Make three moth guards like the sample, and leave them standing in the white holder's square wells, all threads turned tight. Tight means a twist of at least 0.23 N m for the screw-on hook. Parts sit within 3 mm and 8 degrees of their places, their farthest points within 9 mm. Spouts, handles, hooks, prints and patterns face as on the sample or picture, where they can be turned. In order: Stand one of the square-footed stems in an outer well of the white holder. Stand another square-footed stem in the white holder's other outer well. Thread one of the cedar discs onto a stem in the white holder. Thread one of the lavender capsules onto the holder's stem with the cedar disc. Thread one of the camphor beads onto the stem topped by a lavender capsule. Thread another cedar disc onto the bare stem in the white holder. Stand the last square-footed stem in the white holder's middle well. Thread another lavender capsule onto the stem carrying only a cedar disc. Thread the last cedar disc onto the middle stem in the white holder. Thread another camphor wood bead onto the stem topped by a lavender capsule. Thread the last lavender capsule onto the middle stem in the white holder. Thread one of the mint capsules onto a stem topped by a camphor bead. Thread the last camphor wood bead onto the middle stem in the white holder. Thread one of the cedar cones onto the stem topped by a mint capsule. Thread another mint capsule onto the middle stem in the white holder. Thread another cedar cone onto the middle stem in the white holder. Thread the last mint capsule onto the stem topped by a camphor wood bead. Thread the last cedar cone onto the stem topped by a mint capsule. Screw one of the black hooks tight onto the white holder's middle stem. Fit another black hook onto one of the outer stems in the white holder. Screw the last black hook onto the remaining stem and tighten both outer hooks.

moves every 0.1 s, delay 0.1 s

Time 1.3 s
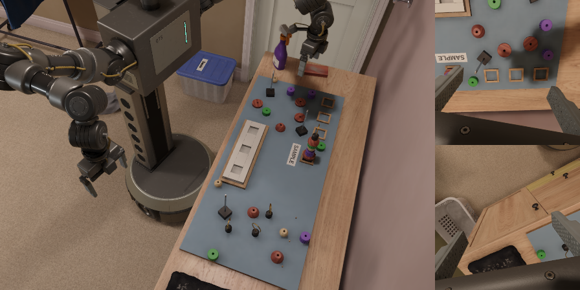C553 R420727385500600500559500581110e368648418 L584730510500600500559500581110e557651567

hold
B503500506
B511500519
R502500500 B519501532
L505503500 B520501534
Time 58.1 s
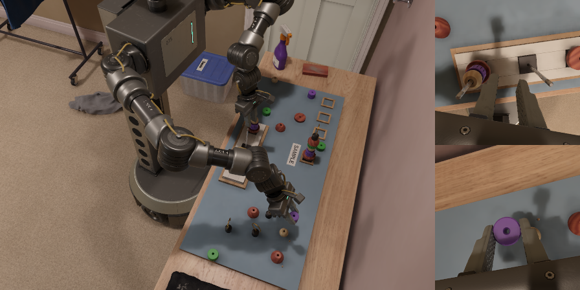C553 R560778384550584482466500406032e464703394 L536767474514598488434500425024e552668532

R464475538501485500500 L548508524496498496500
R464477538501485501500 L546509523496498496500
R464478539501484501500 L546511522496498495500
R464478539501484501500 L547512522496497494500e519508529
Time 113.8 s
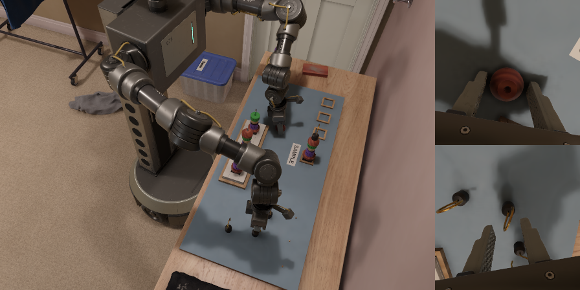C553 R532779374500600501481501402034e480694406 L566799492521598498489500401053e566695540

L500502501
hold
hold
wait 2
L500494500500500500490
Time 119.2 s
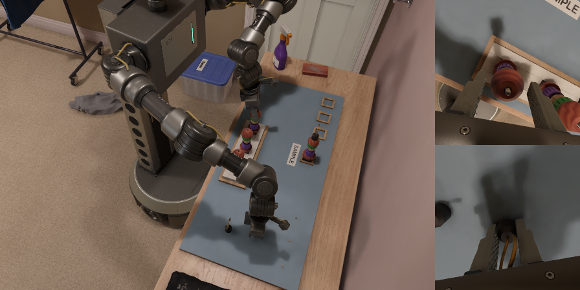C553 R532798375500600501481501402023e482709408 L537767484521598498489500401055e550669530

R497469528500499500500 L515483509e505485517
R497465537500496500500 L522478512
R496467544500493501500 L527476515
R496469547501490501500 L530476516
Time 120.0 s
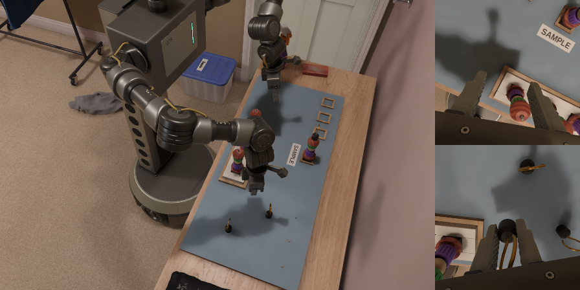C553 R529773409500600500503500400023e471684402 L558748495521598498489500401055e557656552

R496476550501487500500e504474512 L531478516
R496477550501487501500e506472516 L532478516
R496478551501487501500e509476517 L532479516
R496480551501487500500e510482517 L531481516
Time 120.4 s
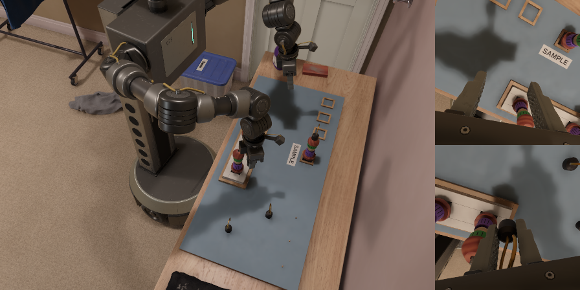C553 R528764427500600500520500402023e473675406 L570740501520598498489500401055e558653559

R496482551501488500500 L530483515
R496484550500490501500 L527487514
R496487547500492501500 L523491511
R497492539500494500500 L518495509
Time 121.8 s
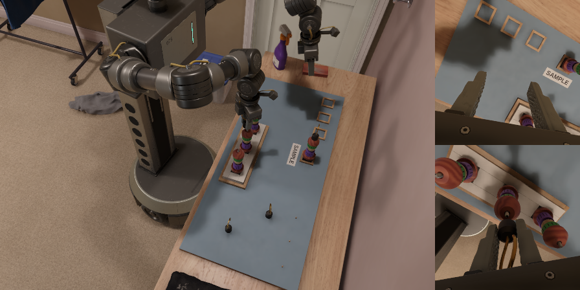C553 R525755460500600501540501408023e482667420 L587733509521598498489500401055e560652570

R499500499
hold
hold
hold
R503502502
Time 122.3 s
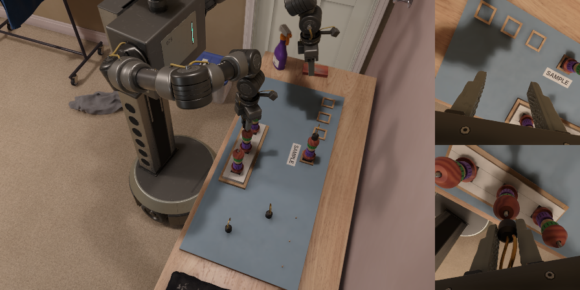C553 R525755459500600501540501408023e482667420 L587733509521598498489500401055e560652570

R505505503
R505507503
R504507502
R502506501
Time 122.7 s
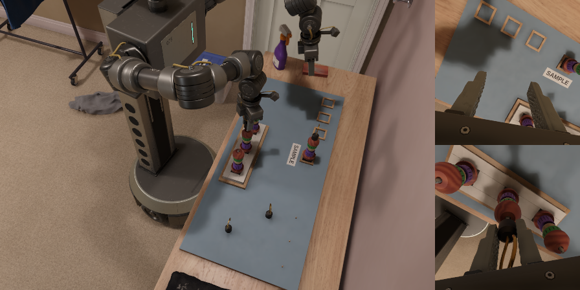C553 R527758460500600501540501408023e484669421 L587733509521598498489500401055e560652570

R500505500
R499505500
R499506500
R500506500
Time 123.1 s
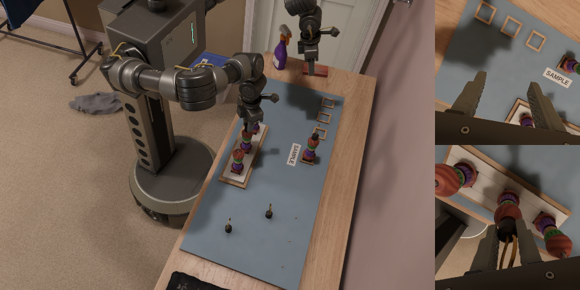C553 R527760460500600501540501408023e485670421 L587733509521598498489500401055e560652570

R500506500
R500504500
hold
hold
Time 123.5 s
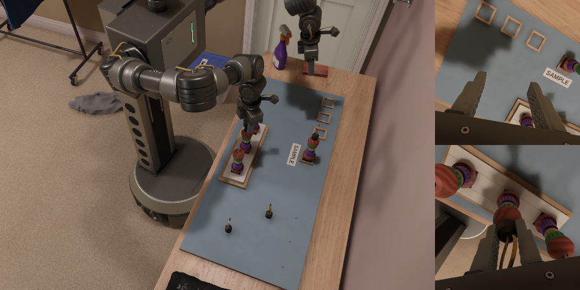C553 R527761461500600501540501408023e485671420 L587733509521598498489500401055e560652570

hold
R500503500500511500500
R500503500500525500500
R500503500500540500500e501502500
R500503499500550500500e500495503
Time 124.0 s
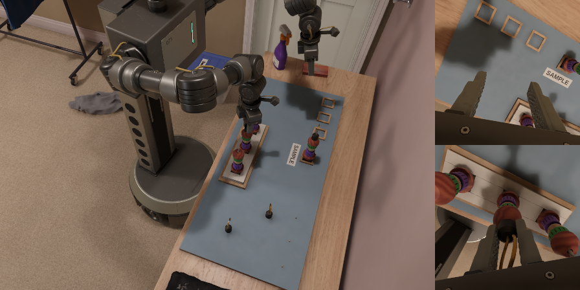C553 R527761461500600501525501403023e485672420 L587733509521598498489500401055e560652570

R500503500500555500500
R500502500500557500500
R500502500500557500500e501501501
R500502499500557500500e500496503
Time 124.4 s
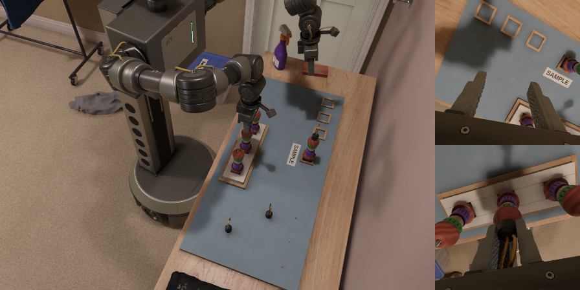C553 R527761460501600500451501413023e485672420 L587733510521598498489500401055e560652570

R500502500500557500500
R500502500500558500500e502504500
R500502500500557500500e501497503
R500502500500558500500
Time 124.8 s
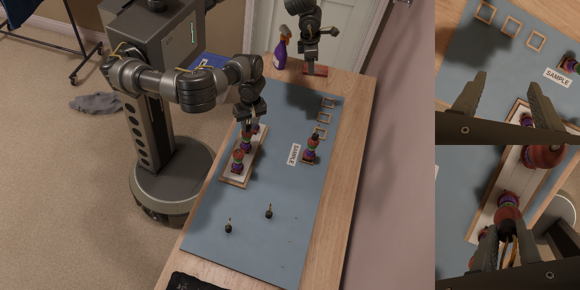C553 R527761460501600500401501486023e485670420 L587733509521598498489500401055e560651570

R500502500500557500500
R500501500500556500500e501500501
R500501500500558500500e500495503
R500501500500558500500
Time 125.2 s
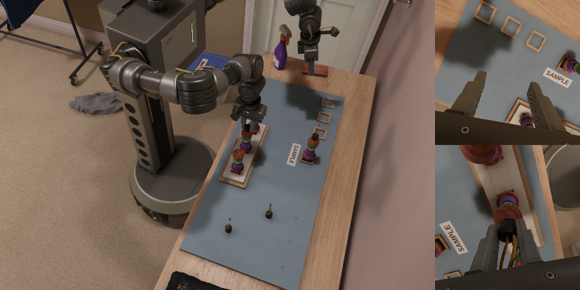C553 R527761460501600500416501554023e485671420 L587733509521598498489500401055e560652570

R500501500500557500500e501506498
R500501500500556500500e500500500
R500501500500557500500e500496502
R500501500500553500500
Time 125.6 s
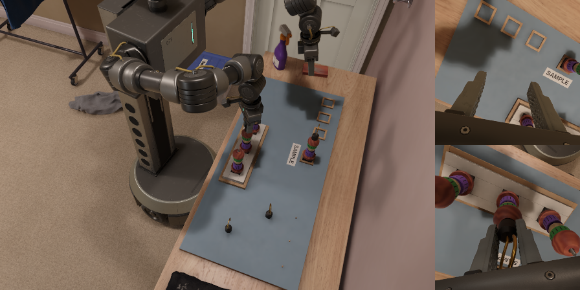C553 R527761460500600499483501599023e485671421 L587733509521598498489500401055e560652570

R500501500500534500500
R500501499500513500500e500507496
hold
hold
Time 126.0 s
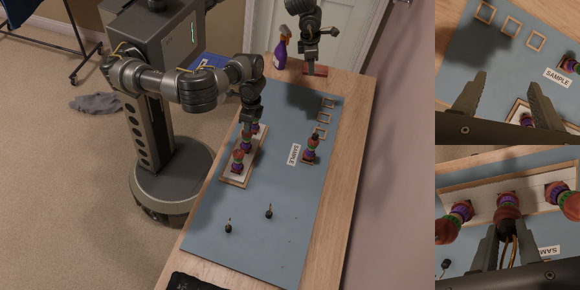C553 R527761460500600500534500594023e485673420 L587733509521598498489500401055e560652570

hold
R500501500500495500528
R500501500500487500500
R500500500500470500500
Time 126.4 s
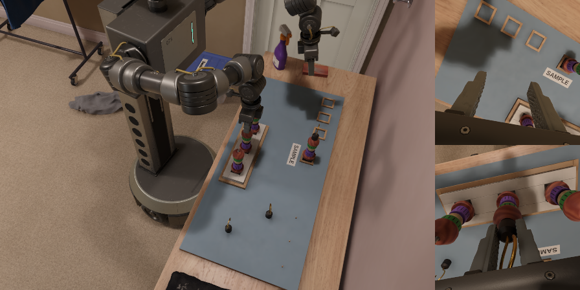C553 R527761460500600500532500595027e485673420 L587733509521598498489500401055e560652570

R500499500500455500500
R500499500500447500500e499491504
R500500500500446500500
R500500501500445500500
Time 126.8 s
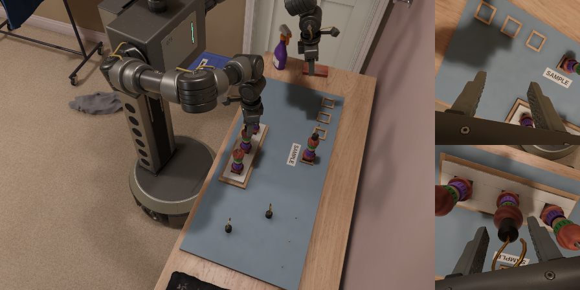C553 R527761460500600500476500597051e485671421 L587733509521598498489500401055e560652570

R500500500500445500500e498491504 L500500500
R500499499500446500500
R500500500500445500500
R500500501500445500500e499491505
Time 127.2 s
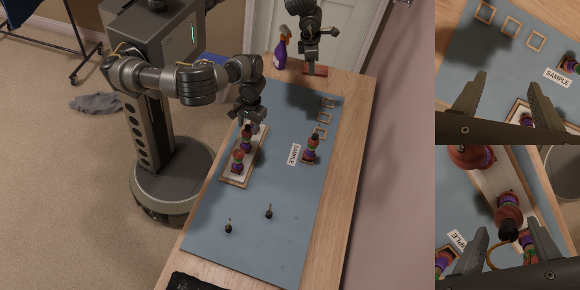C553 R527761460500600500414500551051e485667422 L587733509521598498489500401055e560652570

R500500500500445500500
R499500500500445500500
R499500500500446500500e498492504
R500499500500446500500
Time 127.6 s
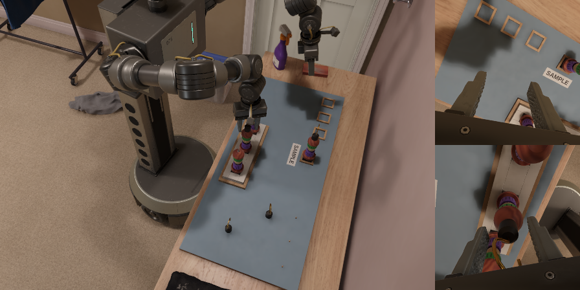C553 R527761460501600500404500474051e484664424 L587733509521598498489500401055e560651570

R500499501501446500500
R500500500500445500500e499491506
R500500500500445500500
R500500500500446500500
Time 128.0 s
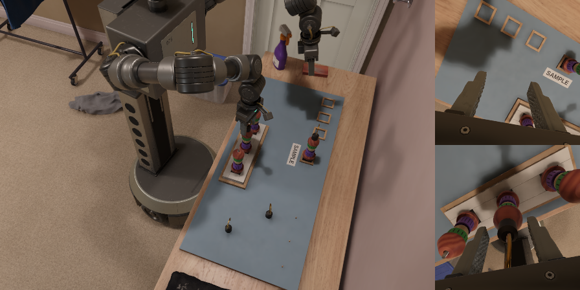C553 R527761460500600500451500413051e484661427 L587733509521598498489500401055e560651570

R500500500500446500500e499491508
R500500500500445500500
R500499500500445500500
R500499500500446500500e500499501
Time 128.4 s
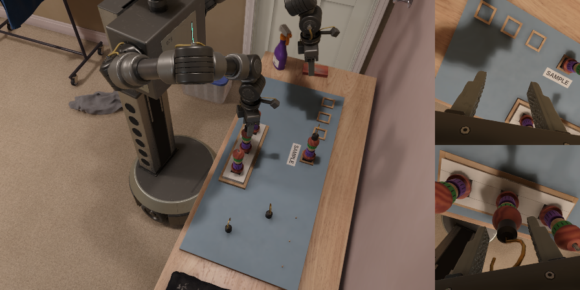C553 R527761460500600500537500407051e483656430 L587733509521598498489500401055e560652570

R500500500500445500500
R500501500501445501500
R500500500500445501500e500501499
R500499500500446500500
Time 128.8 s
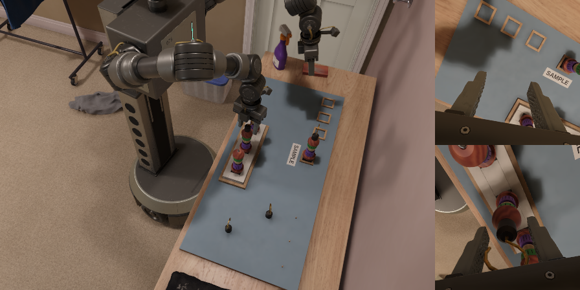C553 R527762460499600500592501461051e484656431 L587733509521598498489500401055e560652570

R499500500500445500500
R499500500500446500500e500501498
R500500500501446500500
R500500499501445500500
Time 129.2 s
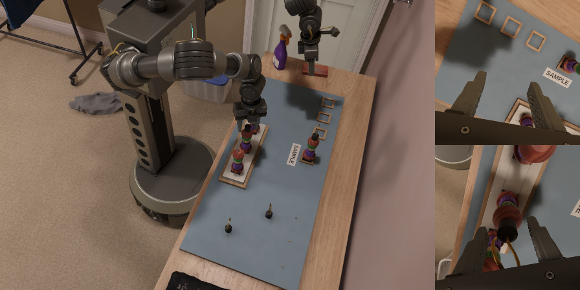C553 R527761460500600499596500529051e484656431 L587733509521598498489500401055e560652570

R500500499500448500465
R500500501500464500500
R500499501500481500500
R500499500500494500500
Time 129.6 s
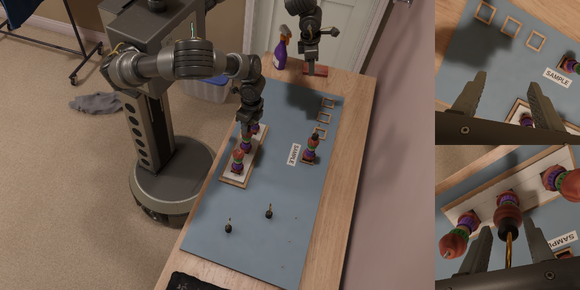C553 R527762460500600500555500583034e483655432 L587733509521598498489500401055e560652570

R500500499500504500500
R500500500500518500500
R499500500499530500500
R499500500499543500490
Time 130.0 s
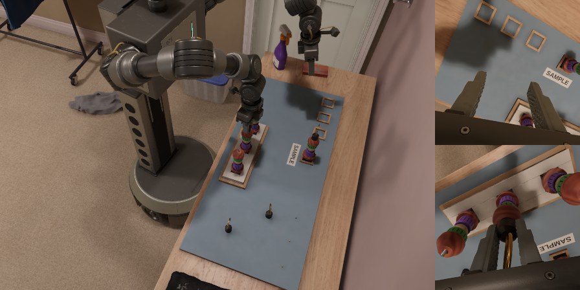C553 R527761460500600500564500577023e484656431 L587733509521598498489500401055e560652570

R500500500500553500500e501506494
R500500500500557500500
R500500500500557500500
R500500500500557500500
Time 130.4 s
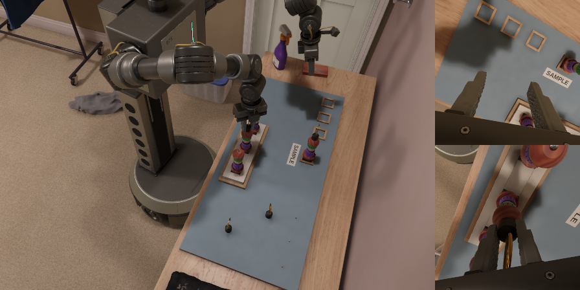C553 R527761460500600500597500523023e484658429 L587733509521598498489500401055e561651570

R500500500500557500500
R500500500500557500500e500507495
R500500500500558500500
R500500500500558500500
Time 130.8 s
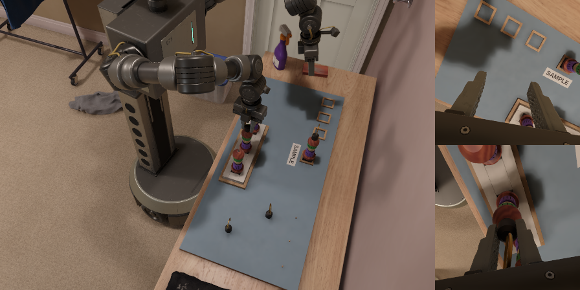C553 R527761460500600501583501444023e484662426 L587733509521598498489500401055e560651570

R500500501499557500500
R500500500500557500500
R500500500500557500500e500507495
R500500500500557500500
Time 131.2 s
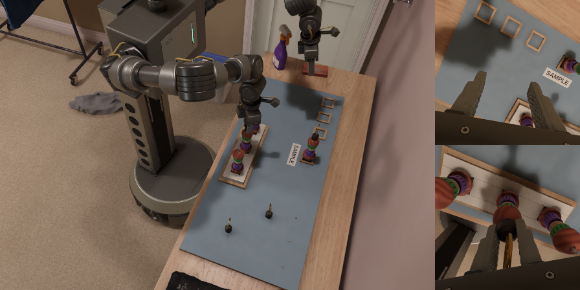C553 R527761460500600501504501400023e484667423 L587733509521598498489500401055e560652570

R500500501499557500500
R500500500499557500500
R500500500500557500500e501506497
R500500500500557499500
